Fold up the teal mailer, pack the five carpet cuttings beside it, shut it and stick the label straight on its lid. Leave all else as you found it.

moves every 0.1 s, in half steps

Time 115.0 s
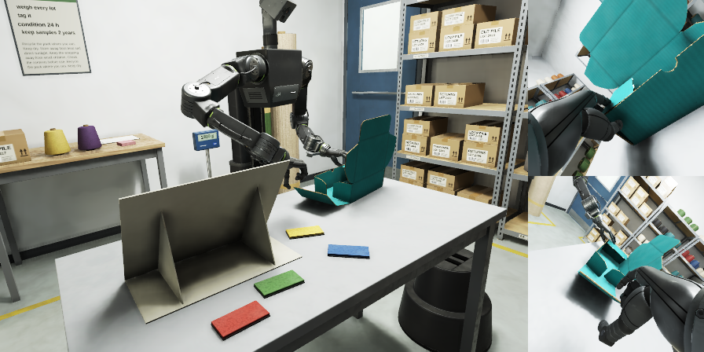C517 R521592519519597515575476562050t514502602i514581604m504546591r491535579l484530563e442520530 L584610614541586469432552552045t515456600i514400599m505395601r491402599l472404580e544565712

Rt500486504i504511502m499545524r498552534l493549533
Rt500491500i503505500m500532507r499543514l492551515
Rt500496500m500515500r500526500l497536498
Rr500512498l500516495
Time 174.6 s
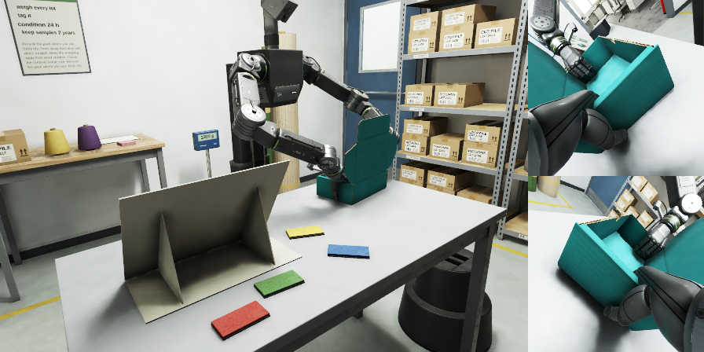C517 R563618549500600500572500569010t514527604i517548604m503549604r489548603l478548591e483540528 L608618589502600501576498565009t515472604i518451604m503450604r490450600l477449591e607539664

R497452503507508494500t500495499i500506500m500506500r500507500l500506500 L497450503489494511500t500505500i500493501m500494501r500494501l500493500
R497444503508510492500t499488500i500513501m500512501r500514500l499512501 L498442504492490509500t499512500i500486501m500489501r500488501l500490501
R497436503508516492500t499484501i500517501m500516502r500518500l499518501 L500436504492486509500t499517501i500482501m500484501r500487502l499486501
R493430501506520492500t499483501i500519501m500515502r501514500l499521500 L501430507492480509500t499519501i500481501m500485501r500484502l500483500e520474545
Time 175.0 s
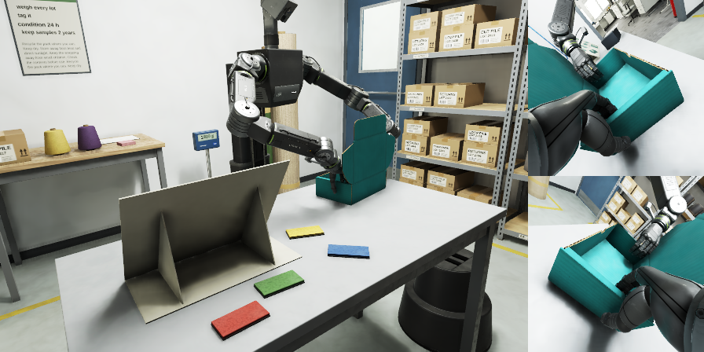C517 R563609549504600503577495564037t513514604i517563605m503563605r489564603l477564593e478536526 L608608589497600496572505569037t514486604i518435605m503437605r490437602l476436593e609537669

R488424502506528492500t499483500i500519500m500519500r501515500l500517499 L499424513492474509500t499519500i499481500m500481500r500482501l500483498e521468559
R485416504506532492500t500485500i500516500m500517500r500515500l501512497 L497418518491466507500t499514500i499486500m500484500r499483500l501487497e523458568
R482412506507538490500t500490500m500512500r500513499l500508497 L497412523491462507500e518458575
R481414505507538490500m500505500 L497414523491462507500t500504500l500496499e513460571
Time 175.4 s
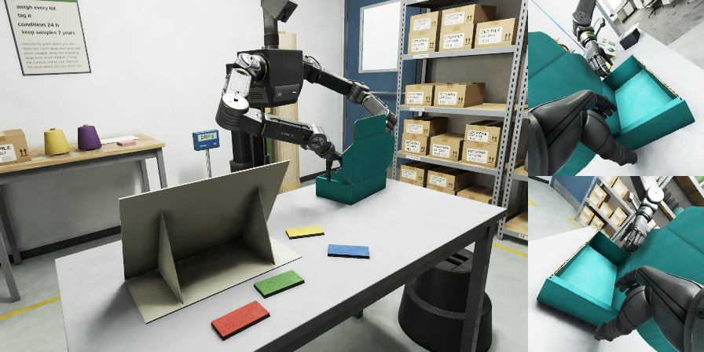C517 R561596549510599505587489549072t513497605i517582606m503581606r490580602l477578590e470530524 L608595591494599491558511580071t513502604i517418605m503419605r489419603l477421590e613531680

R485436504506528492500l499505498 L497436516493472506500
R490464504504516495500r500501500 L498464510496484505500l500498499
Ll500498499
hold
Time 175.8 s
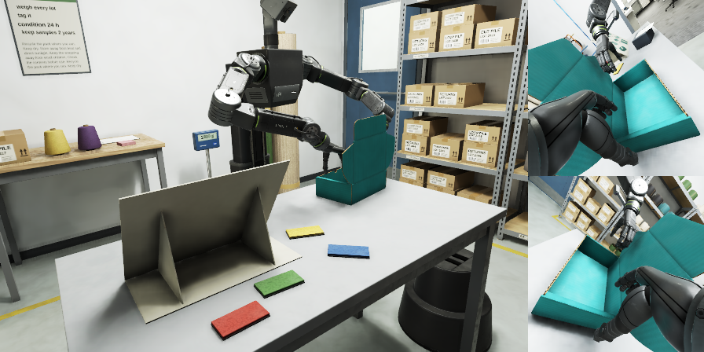C517 R560590549513599506591486540073t513497605i517582606m503582605r490582602l477582589e465526523 L608589593493599488550514585072t513503604i517418605m503418605r489418602l477420590e614527686

hold
hold
hold
hold
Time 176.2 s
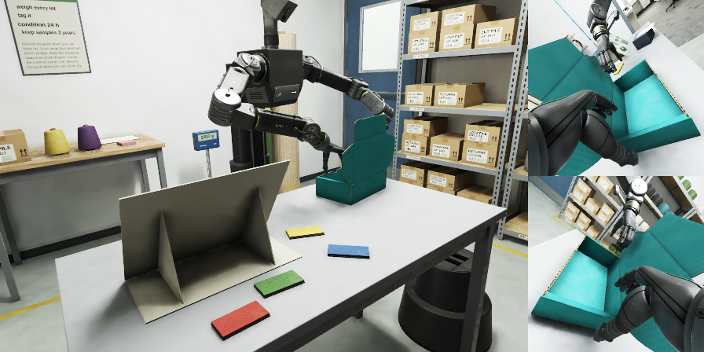C517 R560589550513599506591486540073t513497605i517582606m503582605r490582602l477582589e465526523 L608589593493599488550514585072t513503604i517418605m503418605r489418602l477419589e614527687

L498500504
R497500503
hold
hold
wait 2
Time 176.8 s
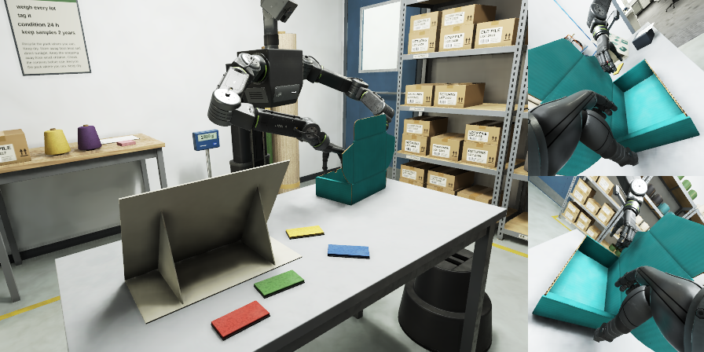C517 R560590550513599506591486540073t513497605i517582606m503582605r490582602l477582589e464526523 L608589593493599488550514585072t513503604i517418605m503418605r489418602l477419589e614527687

R475486498 L500468537497492501500
R450474494500498500500 L502438572493484501500
R430464492 L503412601491476501500
R423462493 L502404614490474502500
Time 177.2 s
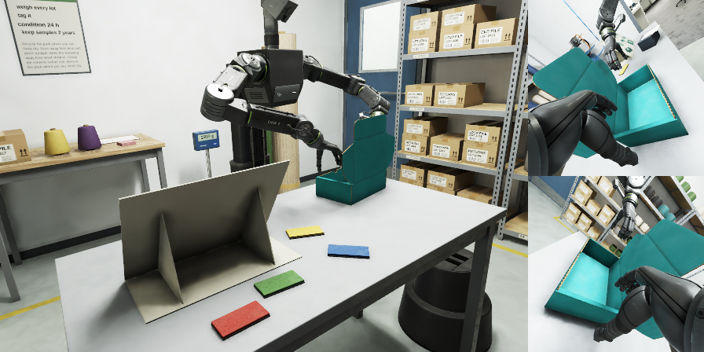C517 R552586549513599506590486541073t513497605i517582606m503582605r490582602l477582589e459522523 L609580603494598484542517589072t513503604i517418605m503418605r489418602l477419589e613523698

R423466491500496500500 L504404617490474502500
R429472487 L511410618492476503500
R437480484 L518416621492476503500
R442486482499498502500 L523422625492478503500
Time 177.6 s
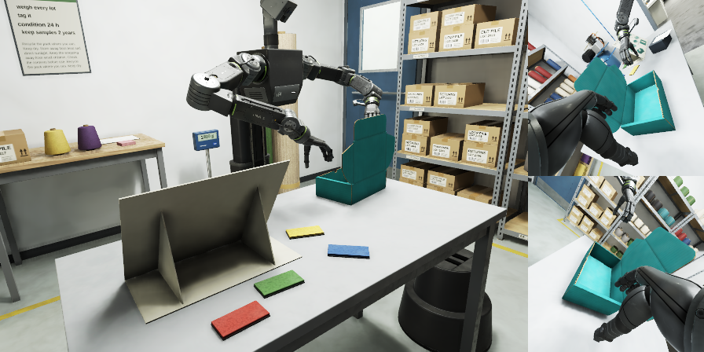C517 R541582547513599506590486542073t513497605i517582606m503582605r490582602l477582589e449514524 L611566622496597478530522593072t513503604i517418605m503418605r489418602l477419589e606511719

R448492480499498502500 L526428628492478503500
R450496479 L530432633492478503500
R453500478500498500500 L532434633492478503500
R456502477 L535436632492478503500e404426572
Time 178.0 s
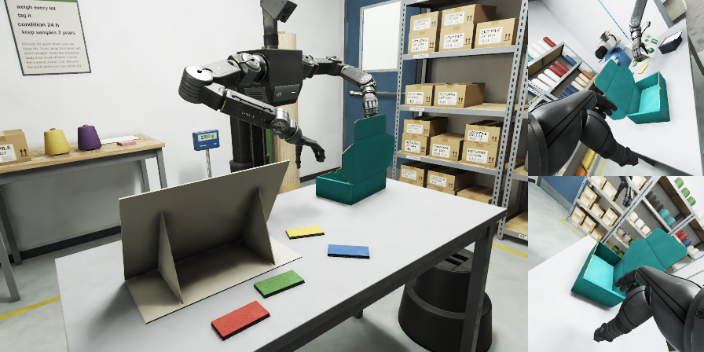C517 R534581543513599506589486543073t513497605i517582606m503582605r490582602l477582589e443508526 L616555642497596473518527595072t513503604i517418605m503418605r489418602l477419589e593497735

R456502477500498500500 L535436632493478501500
R456502477 L537436633491478501500
R454502476 L534436634491478501500
R454502476500498500500 L534436634490478502500
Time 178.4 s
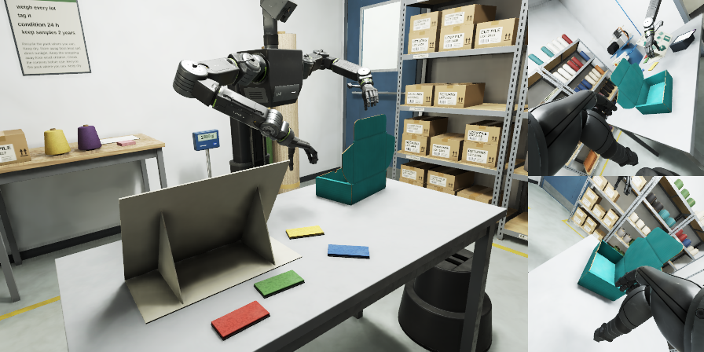C517 R527581540513599506589486544073t513497605i517582606m503582605r490582602l477582589e439503528 L622545662501595469507531595072t513503604i517418605m503418605r489418602l477419589e578488745

R456502477 L534436634490478502500e412494532
R456502477 L534436634492480503500e418518530
R455502479499498502500 L534436634492480503500e428540526
R455502479 L534436634493478501500
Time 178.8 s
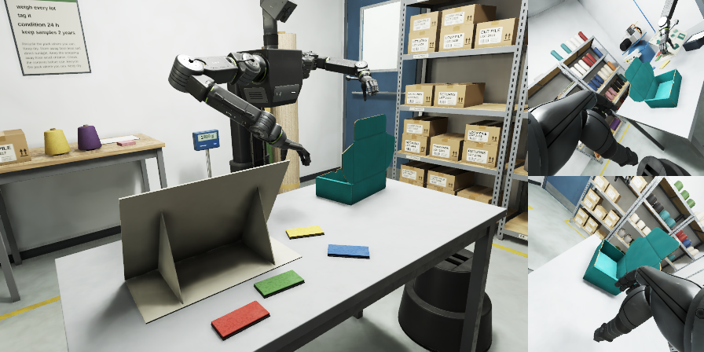C517 R520582536512599506588486545073t513497605i517582606m503582605r490582602l477582589e436499529 L628535683503594465495535593072t513503604i517418605m503418605r489418602l477419589e564489750

R455502479500498500500 L534438634491478501500
R457502478 L532442629493480501500
R468502482500498500500 L523456594495486502500
L513474556
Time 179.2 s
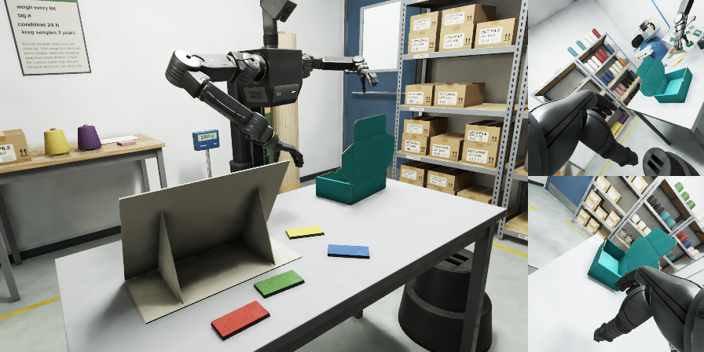C517 R514582533513599506588486545073t513497605i517582606m503582605r490582602l477582589e434496531 L633527701506592462486539591072t513503604i517418605m503418605r489418602l477419589e558491752

hold
L501496507500498500500
hold
hold
hold
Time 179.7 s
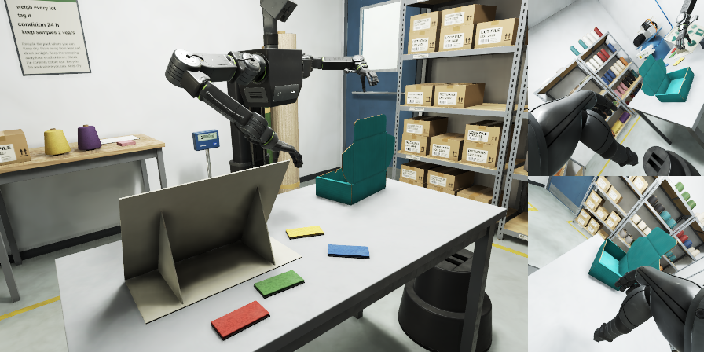C517 R513582533512599506588486546073t513497605i517582606m503582605r490582602l477582589e434495531 L634526703507592462485539591072t513503604i517418605m503418605r489418602l477419589e558491752

hold
L500498500
R498500499
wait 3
B501499498
B503496492
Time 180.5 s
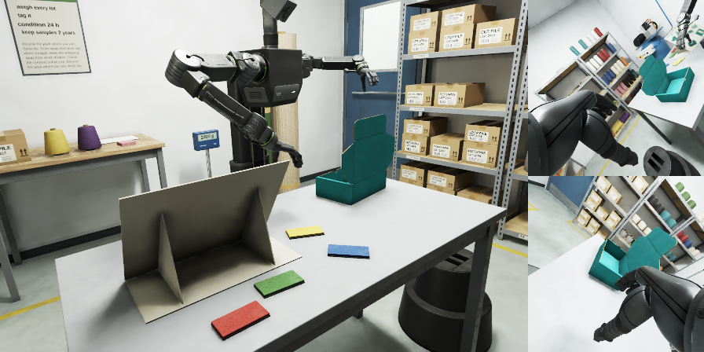C517 R513582532512599506588486546073t513497605i517582606m503582605r490582602l477582589e433495531 L634526702507592462485539591072t513503604i517418605m503418605r489418602l477419589e558491751

B507491484
R500502496 B510486476
B513482468
B517478460
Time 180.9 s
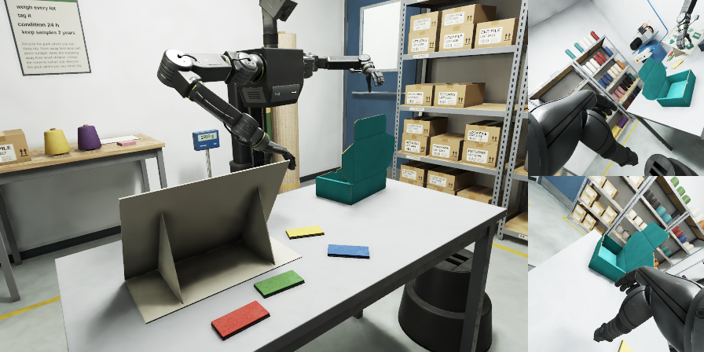C517 R505582525513599505591487539073t513497605i517582606m503582605r490582602l477582589e425495529 L638526686504592461491539592072t513503604i517418605m503418605r489418602l477419589e565491740

B520473452
B522469445
B524465439
B526462434
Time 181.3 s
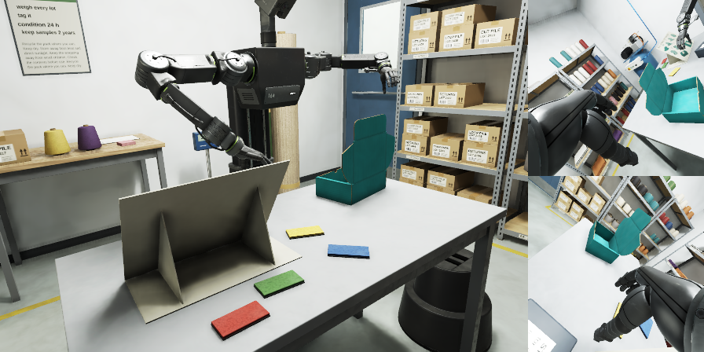C517 R485582509513599503596487524073t513497605i517582606m503582605r490582602l477582589e407495526 L642526647497592461506539592072t513503604i517418605m503418605r489418602l477419589e579491712

B528459429
B529457425
L496498498 B530455422
B531454420
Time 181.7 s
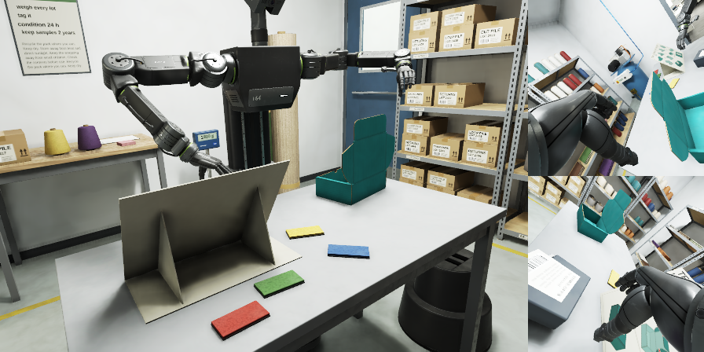C517 R453582493513599500599487502073t513497605i517582606m503582605r490582602l477582589e380495527 L636526592489592463526539588072t513503604i517418605m503418605r489418602l477419589e589491670

B532453418
B532453417
B531453418
B531453419
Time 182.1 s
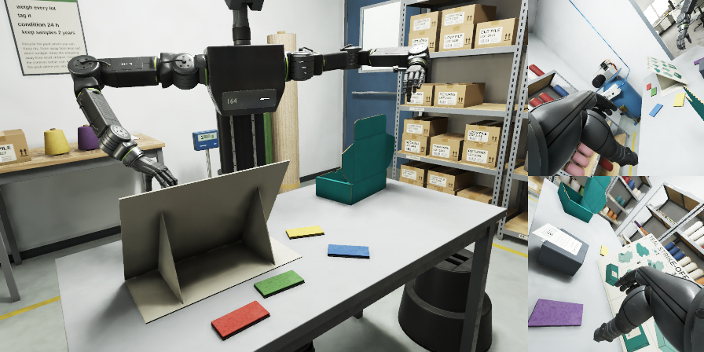C517 R414582484513599497597487478073t513497605i517582606m503582605r490582602l477582589e352495536 L616526535480592467547539579072t513503604i517418605m503418605r489418602l477419589e590491622

B531454421
B529457424
B528459428
B526462433
